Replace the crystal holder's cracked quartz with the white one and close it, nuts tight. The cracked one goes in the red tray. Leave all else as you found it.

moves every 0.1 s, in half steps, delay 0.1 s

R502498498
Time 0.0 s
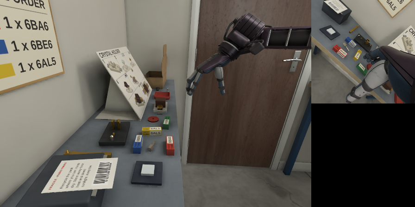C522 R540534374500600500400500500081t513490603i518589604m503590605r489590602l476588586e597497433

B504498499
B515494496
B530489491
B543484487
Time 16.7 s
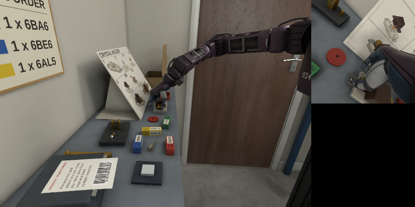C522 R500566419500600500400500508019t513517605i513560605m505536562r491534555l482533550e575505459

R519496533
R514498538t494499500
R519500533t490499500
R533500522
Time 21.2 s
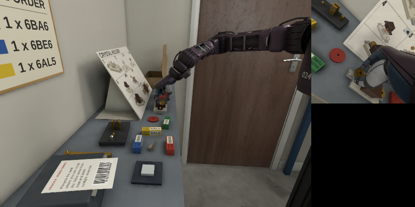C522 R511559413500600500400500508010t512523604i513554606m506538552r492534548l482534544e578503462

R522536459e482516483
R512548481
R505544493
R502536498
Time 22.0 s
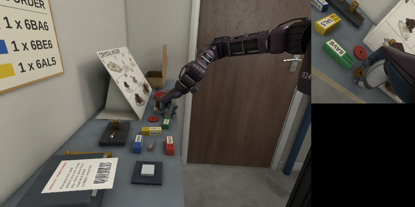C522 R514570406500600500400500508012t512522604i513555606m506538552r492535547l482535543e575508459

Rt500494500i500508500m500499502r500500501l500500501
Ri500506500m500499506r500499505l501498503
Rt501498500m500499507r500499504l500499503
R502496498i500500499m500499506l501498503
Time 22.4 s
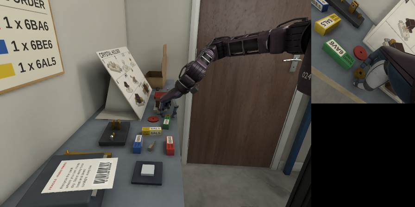C522 R514570406500600500400500508020t512517604i513562606m506537556r492534550l482534545e575508459

R502480498t500501500m500500504r500500502l500499504
R502460500m500500503
R502438502r500500502l500500503
R500430508r500500502
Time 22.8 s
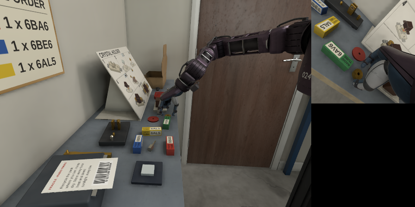C522 R514565406500600500400500508019t512517604i513561605m506536562r492534552l482533549e576505460

R496442529
R492468559r500500502
R489488590e548482535
R485496610
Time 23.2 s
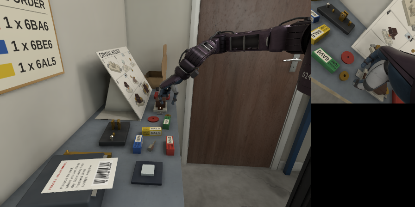C522 R513556414500600500400500508019t512517604i513561605m506536562r492534555l482533550e582501465

R484498618
R484498618
R487500609
R487506595
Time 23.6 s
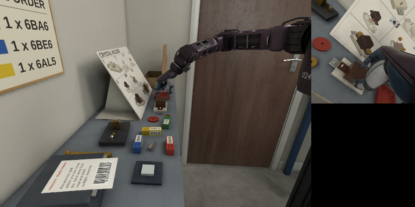C522 R510556437500600500400500508019t512517604i513561605m506536562r492534555l482533550e591500470

R493524563
R495542534
R500548510
R500540502
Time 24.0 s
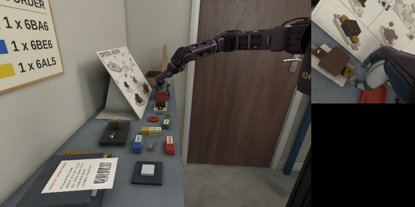C522 R508561448500600500400500508019t512517604i513561605m506536562r492534555l482533550e593502470

R502522498
Re496494499
R502500498
hold
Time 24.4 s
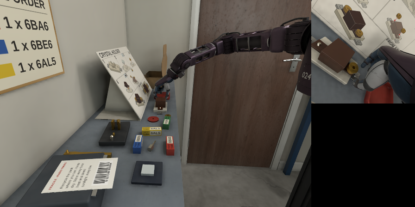C522 R508566448500600500400500508019t512517604i513561605m506536562r492534555l482533550e592502470

hold
hold
R521498491
R535498484
R526498478
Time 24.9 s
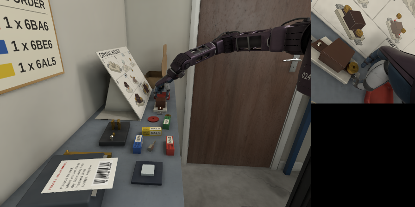C522 R510566448500600500400500508019t512517604i513561605m506536562r492534555l482533550e594502471

R500500473
R491500465i500498500
R493500457
R489500466i501495500
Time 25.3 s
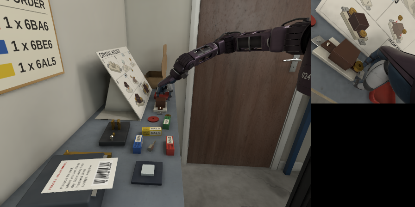C522 R511565444500600500400500509022t512517604i511567605m506536562r492534555l482533550e592502470

R475500481i502492500
R461498498
R458498505i500499500
R475498518i500501500
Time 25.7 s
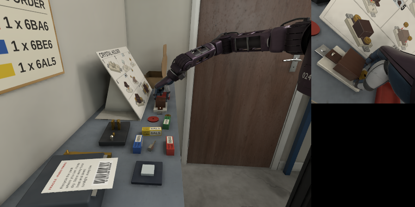C522 R506566441500600500400500508018t512517604i513560605m506536562r492534555l482533550e587503467

R494498528t500501500
R491498537t498506499i500501500
R486500538t494507499
R507500533t491511499
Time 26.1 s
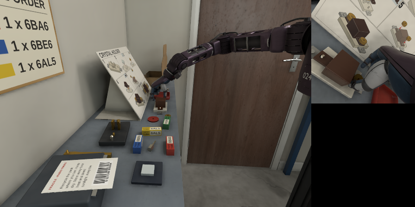C522 R504565445500600500400500508030t519506605i513561605m506536562r492534555l482533550e587503467

R537500521t492518499
R559500498t498513499
R560498483t501502500
R531498473t502497500
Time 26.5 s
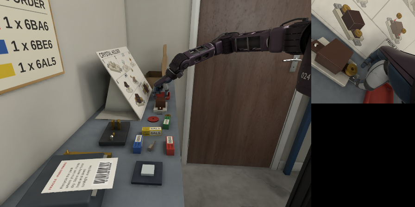C522 R510566448499600500400500508014t510522604i513561605m506536562r492534555l482533550e594503471

R500500471
R488500464t501497500
R491500459e478494490
R489498466i502495500e479498490
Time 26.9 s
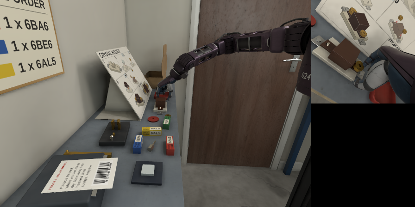C522 R511566443500600500400500509021t512518604i511567605m506536562r492534555l482533550e592503470

R476498483i502493500e470498486
R463498498
R458500505i500499500
R475498516
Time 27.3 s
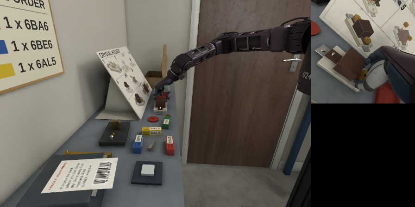C522 R506566440500600500400500508018t512517604i513560605m506536562r492534555l482533550e587503467

R494498528i499501500
R491498537t498505500
R486500540t495507500
R507500533t492511500
